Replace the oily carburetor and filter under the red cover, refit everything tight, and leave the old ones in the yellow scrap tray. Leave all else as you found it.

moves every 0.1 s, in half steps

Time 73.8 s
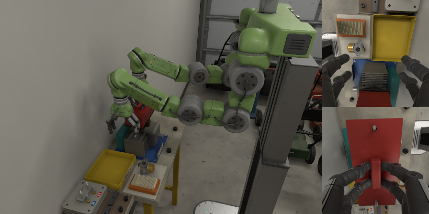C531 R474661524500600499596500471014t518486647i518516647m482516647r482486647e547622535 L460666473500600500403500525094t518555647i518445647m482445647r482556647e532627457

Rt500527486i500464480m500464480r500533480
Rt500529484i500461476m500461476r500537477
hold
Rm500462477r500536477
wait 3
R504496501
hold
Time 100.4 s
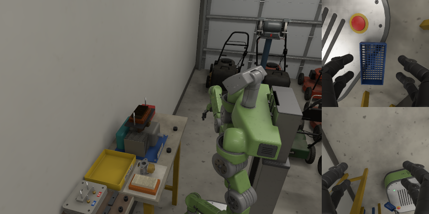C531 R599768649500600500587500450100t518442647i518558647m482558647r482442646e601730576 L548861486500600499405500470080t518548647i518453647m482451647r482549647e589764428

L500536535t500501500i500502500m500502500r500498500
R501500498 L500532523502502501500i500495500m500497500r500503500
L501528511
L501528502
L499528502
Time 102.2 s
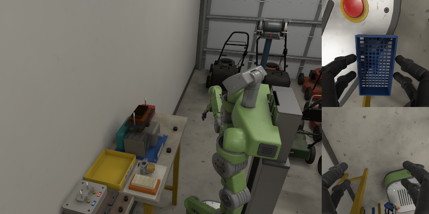C531 R599768649500600500587500450100t518442647i518558647m482558647r482442646e601730576 L548873490500600500404500471069t518544647i518459647m482455647r482543647e582768436

Li500505500m500504500r500495500
Lt500495500i500505500m500504500
Lt500495500i500505500m500505500r500495500
Lt500500499i500500499m500505500r500495500
Lt500501500i500499500m500505500r500500499
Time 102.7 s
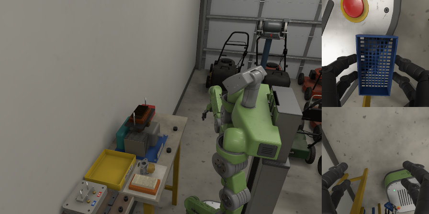C531 R599768649500600500587500450100t518442647i518558647m482558647r482442646e601730576 L548873490500600500404500471062t518539647i518462647m482461647r482539647e582768436

Lt500499500i500502500m500502499r500498499
Lt500490499i500513499m500512498r500488498
Lt500483497i500523495m500522495r500476495
Lt500479496i500529493m500529493r500470493
Lr500472493
L500496500t500481496
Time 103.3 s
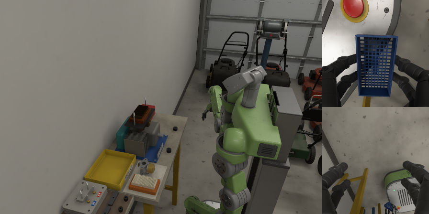C531 R599768649500600500587500450100t518442647i518558647m482558647r482442646e601730576 L548873490500600500404500471058t518537647i518463646m482463646r482537646e582768436

L500480500
L499462498
L499448489
L500444477
L500438463
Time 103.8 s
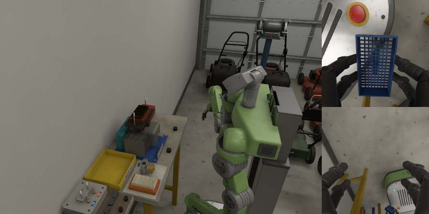C531 R599768649500600500587500450100t518442647i518558647m482558647r482442646e601730576 L548863488500600500404500471058t518537647i518463646m482463646r482537646e586766431

L499434452
L501442452498500499500
L502458465
L499478481
hold
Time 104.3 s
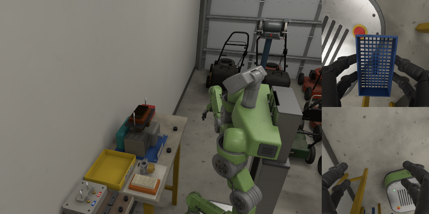C531 R599768649500600500587500450100t518442647i518558647m482558647r482442646e601730576 L549851479500600500404500471058t518537647i518463646m482463646r482537646e595761424

hold
hold
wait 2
R500496500 L500496500
R500490500e500490500 L500490500e500490500
R501482498e500482500 L501482498e502482501
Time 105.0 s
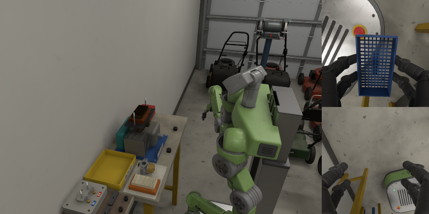C531 R599768649500600500587500450100t518442647i518558647m482558647r482442646e601729576 L548850479500600499404500471058t518537647i518463646m482463646r482537646e595761424

R501474498e500476500 L501476498e502474501
R501468498e500470500 L501470498e500470500
R500460500e500462500 L500464500e500462500
R499456498e500456500 L501458498e500456500
R499450498e500452500 L500450500e500452500
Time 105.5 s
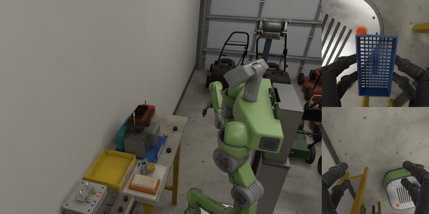C531 R599759649500600500587500450100t518442647i518558647m482558647r482442646e600721576 L548842479500600499404500471058t518537647i518463646m482463646r482537646e595752424

R501444498e500448500 L500444500e502450499
R501438498e499444502 L501440498e503450497
R501442498e499446502 L501444498e502450499
R501450498e500452500 L500452500e500452500
R501454498e500452500 L500454500e499454502
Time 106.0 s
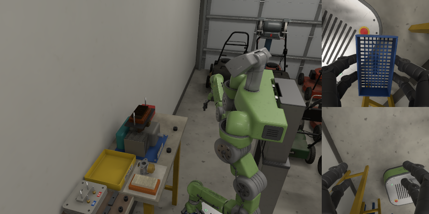C531 R599745649500600500587500450100t518442647i518558647m482558647r482442646e600707576 L549827479500600499404500471058t518537647i518463646m482463646r482537646e595739424

R500454500e500452500 L498454499e500454500
R501452498e500454500 L498454499e500454500
R501452498e500456500 L501456498e500454500
R501452498e500454500 L501452498e500452500
R501452498e500452500 L501452498e500452500
